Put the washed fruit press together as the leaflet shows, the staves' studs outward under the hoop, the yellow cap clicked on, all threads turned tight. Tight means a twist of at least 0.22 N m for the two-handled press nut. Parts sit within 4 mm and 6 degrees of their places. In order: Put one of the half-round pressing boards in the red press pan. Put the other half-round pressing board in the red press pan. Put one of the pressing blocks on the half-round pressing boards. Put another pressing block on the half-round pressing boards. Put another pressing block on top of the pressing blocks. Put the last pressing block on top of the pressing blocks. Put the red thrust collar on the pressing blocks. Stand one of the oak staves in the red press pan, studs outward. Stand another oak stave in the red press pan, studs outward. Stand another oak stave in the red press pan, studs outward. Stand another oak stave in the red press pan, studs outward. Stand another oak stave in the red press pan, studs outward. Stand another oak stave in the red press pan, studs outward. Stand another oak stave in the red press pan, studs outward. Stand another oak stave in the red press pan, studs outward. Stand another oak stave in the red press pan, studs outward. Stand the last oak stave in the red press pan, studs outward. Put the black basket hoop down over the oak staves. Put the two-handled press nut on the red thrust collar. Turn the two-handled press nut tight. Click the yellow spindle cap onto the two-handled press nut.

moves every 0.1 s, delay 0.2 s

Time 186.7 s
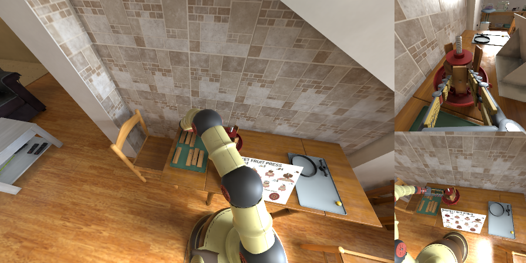C552 R538705403580559511512501401045e509592329

R504491500495500537500
R503493501496500534500
R503495501497500526500
R503496500498500516500
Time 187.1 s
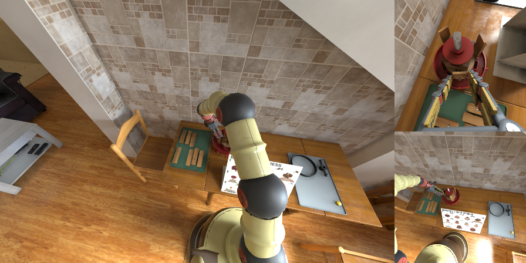C552 R538701404537593505512501401045e528570322

R501498499499500508500
hold
hold
hold
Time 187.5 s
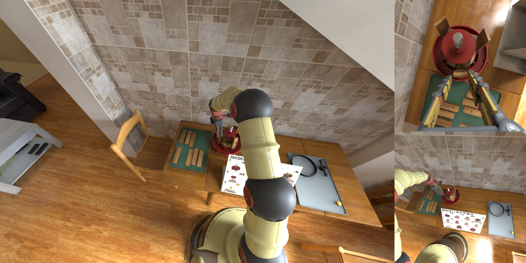C552 R538700404518598503511502401045e537565320

hold
hold
hold
R501499498
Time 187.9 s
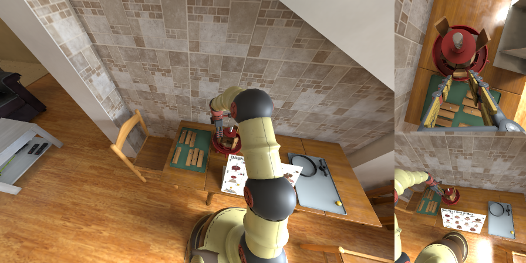C552 R539700404517598503511501401045e537565320

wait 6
R501498499
R501498499500500500483
hold
R501498499
hold
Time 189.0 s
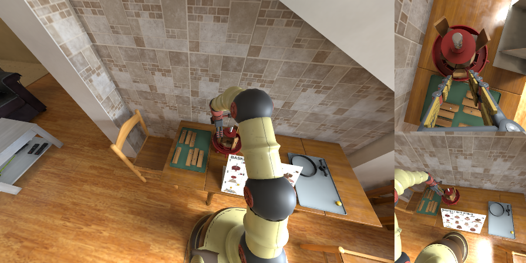C552 R539700404518598503511501401045e537565320

hold
hold
hold
hold
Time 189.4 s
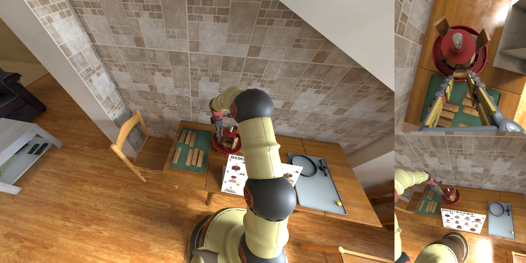C552 R539700404518598503511501401035e537565320

R501498499500500500490
R501494499
R501490499
R501484499
R501480498
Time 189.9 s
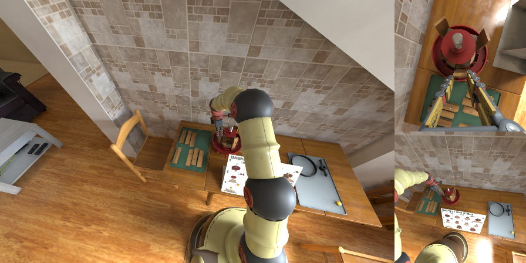C552 R539699404518598503511501401035e538565320

R501481498
R501487500500501500500
R500494504500505500500
R499497509500512500500
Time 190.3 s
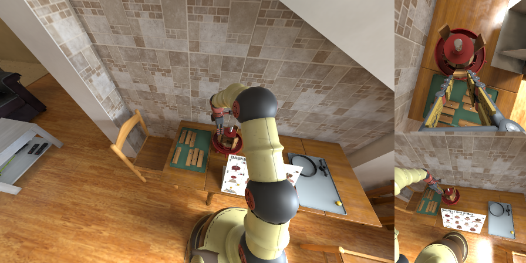C552 R539692404517598503511501401035e538562317

R499498517499522500500
R501498525499532500500
R506499528500537500500
R512498528501539499500
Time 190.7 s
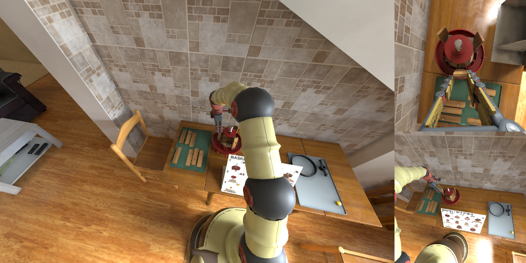C552 R538691409518598499492501400035e537565322

R518497526501540500500
R522497523501540500500
R525498519501540500500
R527499516501540500500
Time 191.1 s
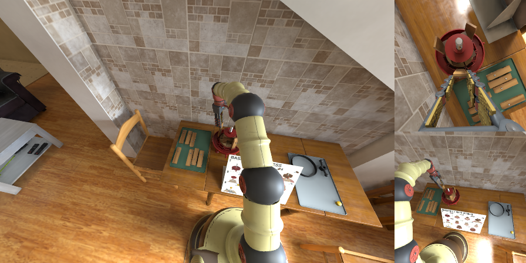C552 R543691421514598489438500421035e541578332

R530499510501539500500
R530499505500538499500
R527499500500535499500
R524500496501530500500
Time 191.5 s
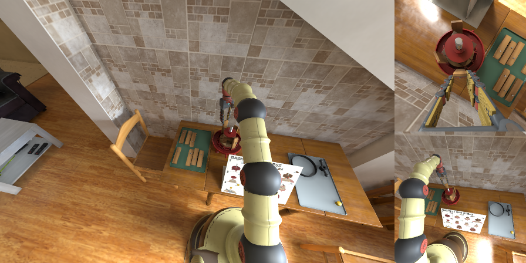C552 R554691428506598483404500470035e549589339

R517500495501521500500
R510499495500512500500
R505499497500505499500
R502499498500502500500
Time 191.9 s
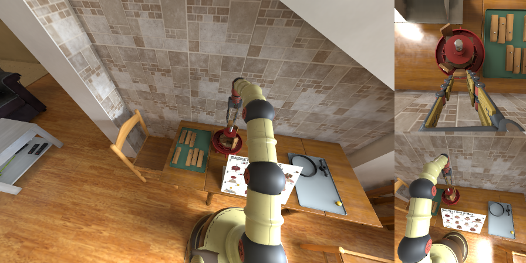C552 R563692428498599483401500515035e556590339

hold
hold
hold
hold
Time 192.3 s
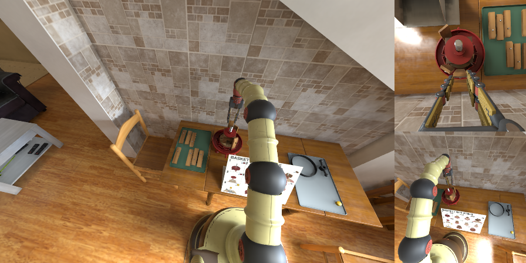C552 R565692428497598483402501520035e557590339

hold
R500497498
hold
hold
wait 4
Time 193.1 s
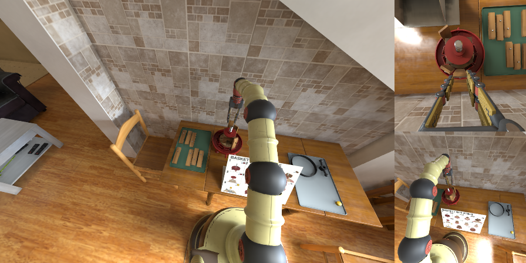C552 R564692428497598483402501520035e557590339

R501500499
R501501499
R501502499
R501501500
R501501499
R501501498
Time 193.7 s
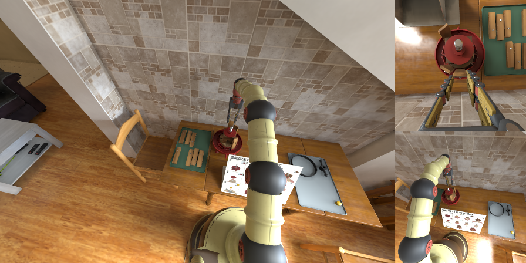C552 R564693428497598483402501520035e557591339

R501503498
R501504498
R500504498
R500502499
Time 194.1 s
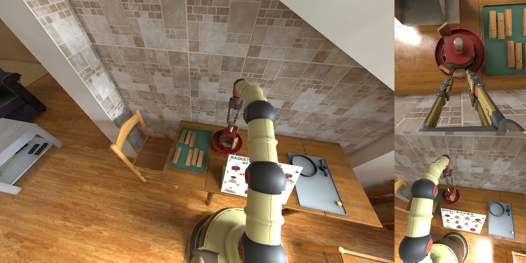C552 R565694428497598483402501520035e557592340

hold
hold
R501498498
hold
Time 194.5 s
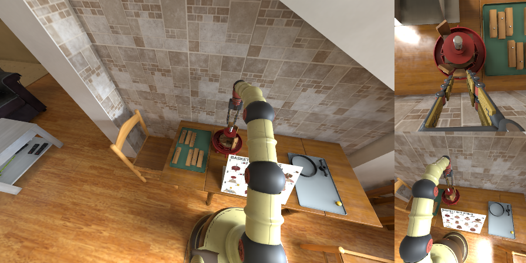C552 R564696428497598483402501520035e557593340

hold
R501502498
R501506498
R501508498
R501507499500500500510
R500504499500500500507
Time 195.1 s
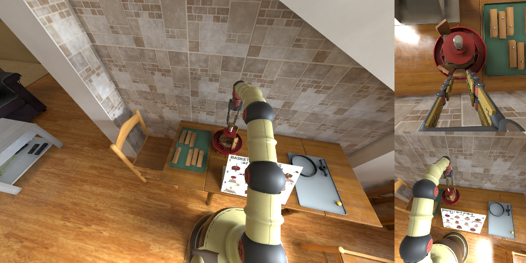C552 R565698428497598483402501520035e557593341

hold
Re500505505
hold
hold
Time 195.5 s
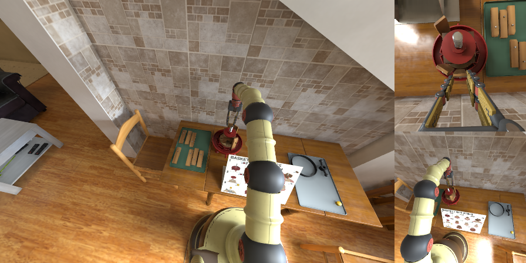C552 R564700428497598482402501520035e557595341

hold
hold
hold
hold
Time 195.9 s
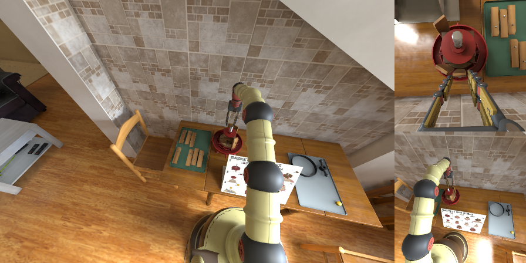C552 R564701428497598482402501520042e557594341

R501493499
R501488500
R500480501
R497477500500499499500
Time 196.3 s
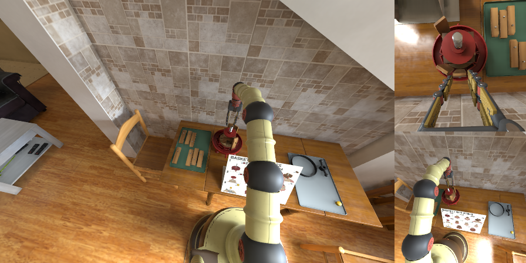C552 R564699428497598482402501520042e557594341

R489478497499498498500
R478484493498497497500
R463489487497496497500
R451492481496496497500
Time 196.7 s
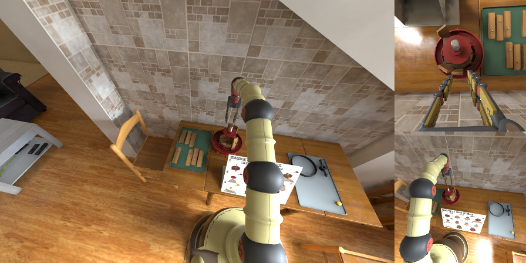C552 R561691428499598482402503518042e555591340

R445497477495496497500
R443503475495496499500
R444511473494497501500
R447517472494499503500
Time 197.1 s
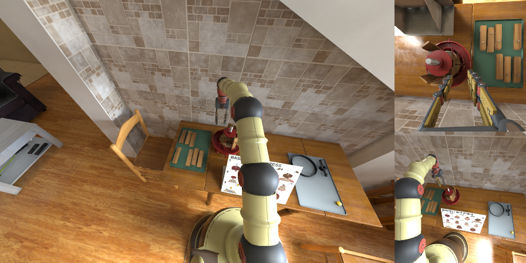C552 R539689421505597476401508511042e544586338

R451525471494501504500
R453531471495503504500
R456536470495504504500
R459540470495504505500
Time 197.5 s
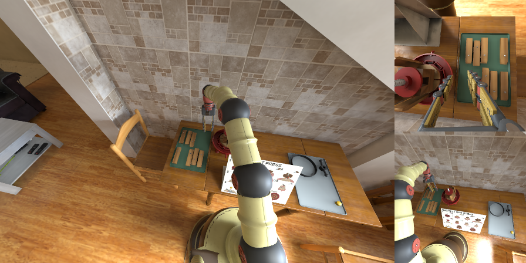C552 R517699409503595468401506510042e533586337

R462543471496505505500
R464545471496505504500
R467544472497504503500
R469540475498503502500
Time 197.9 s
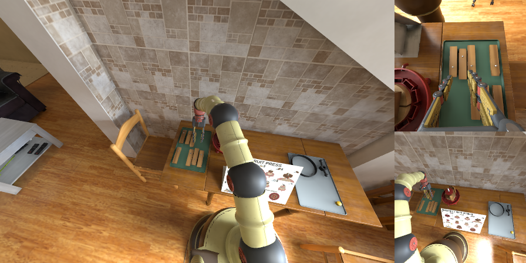C552 R499717396495592461401502516042e524593337

R478530481
R487518488499501501500
R495507495
R499501498
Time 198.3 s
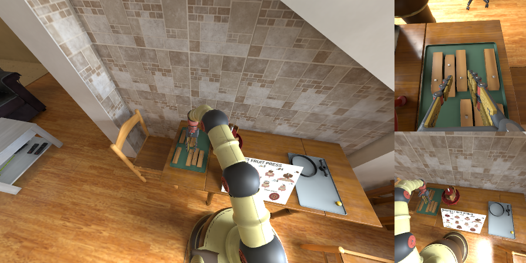C552 R487733387493591459402501519042e518601338

hold
hold
hold
hold
hold
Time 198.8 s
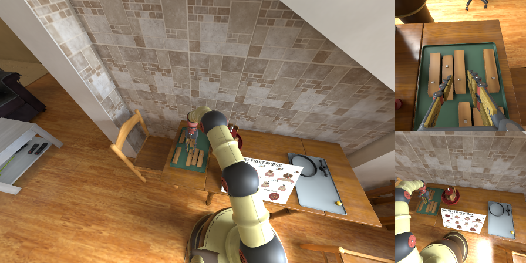C552 R486734387492590458402500519042e516603339

hold
hold
hold
R501498499
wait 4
R501498499
hold
hold
R501501498509500499474
R502504497518500497500
R502506494526500494500
R502509495529500494500
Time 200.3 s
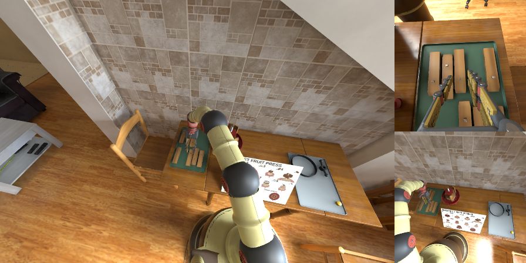C552 R486735386493592463402500519042e516600337

R500509496521500496500
R500509498510499498500
R501508500
R502505499501500500500
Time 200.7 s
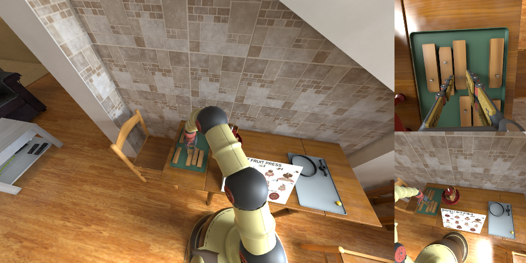C552 R486739386499600497402500520030e512587328

R499501499
R497498499
R494498500
R492498501
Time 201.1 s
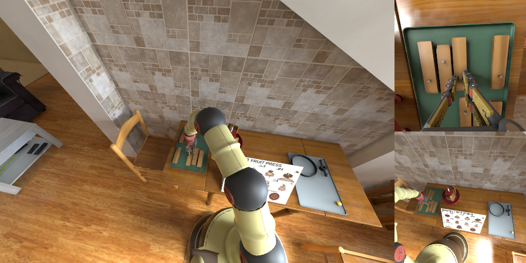C552 R486742386500600500402500519016e511588327

R493498501
R496498500
R499497499
R500495499
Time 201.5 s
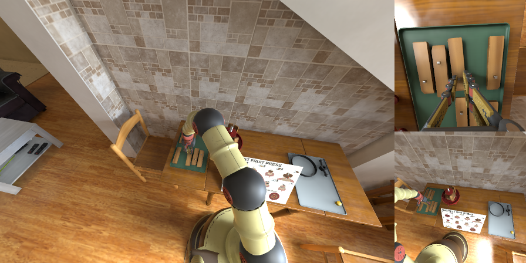C552 R483742386500600500402500519016e510589327

R501492499
R501490499
R501491499
R501493499
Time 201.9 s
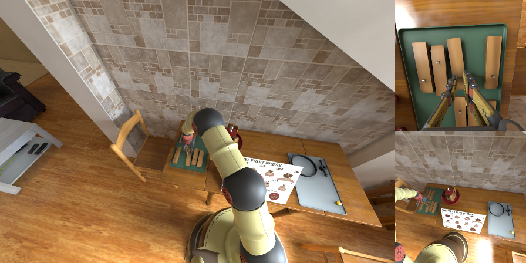C552 R482741387500600500402500519016e509588327

hold
R500497499
hold
hold
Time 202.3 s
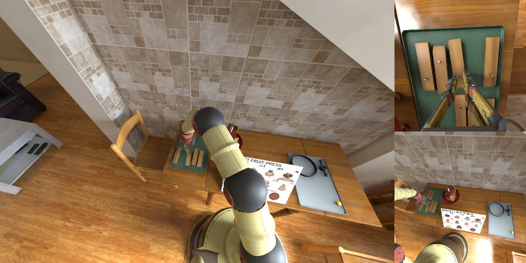C552 R482739387500600500402500519016e510587326

R502497499497500500526
R502494499493499500500
R502493500487498501500
R502492500481497502500
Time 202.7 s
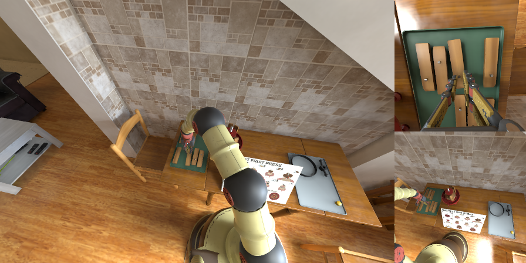C552 R482738387500600498402500519016e510587326

R502493499479494503500
R502493499479492504500
R502495499484494504500
R502496499490496503500
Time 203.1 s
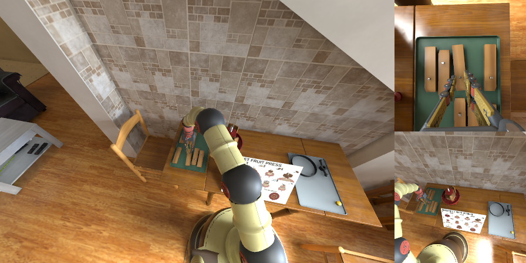C552 R483736387499597474401502513025e512596333

hold
hold
R501498499
hold
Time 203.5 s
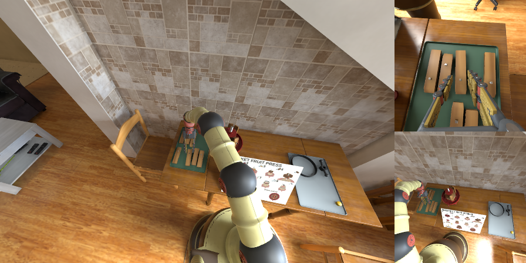C552 R483735386497591458400500506042e513604338

hold
hold
hold
hold
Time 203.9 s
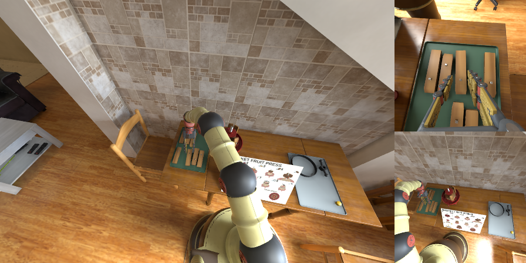C552 R483735387497591458400500506042e513605338

hold
R500500499
R500503499500501500500
R500507499499502500500
R501511499500503501500
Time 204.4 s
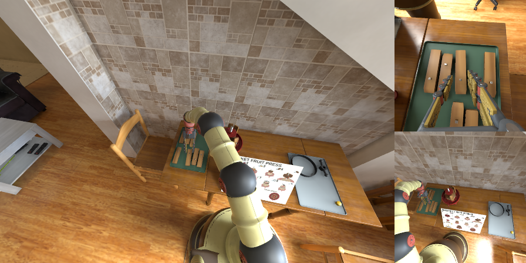C552 R483735387497591458400500507042e513605338

R501513499
R501513498500501500500
R501510498
R501505499
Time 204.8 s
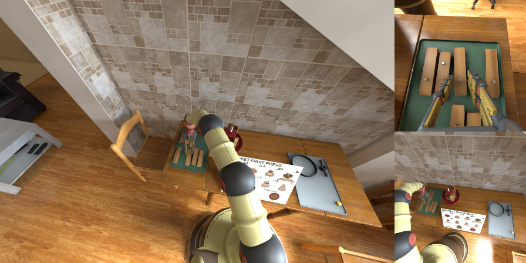C552 R483741387496591458400500510042e513609339

hold
hold
hold
R501499499500500500486
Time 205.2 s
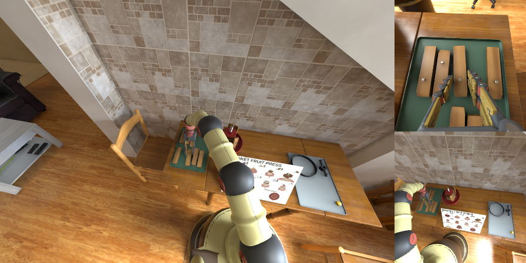C552 R483743387496591458400500510042e513612340

hold
hold
hold
hold
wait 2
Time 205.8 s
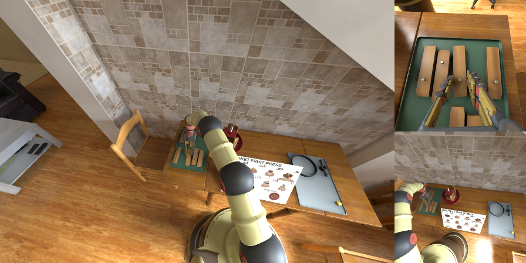C552 R483743387495590458400500510036e513612340

hold
hold
R501499498500500500490
hold
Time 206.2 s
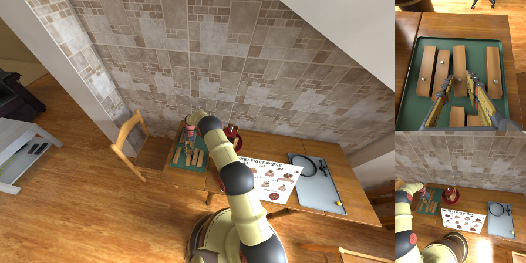C552 R483743387495590458400500510035e513612340

hold
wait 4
R501493498500501499500
R502486498501502497500
R504476501503504490500
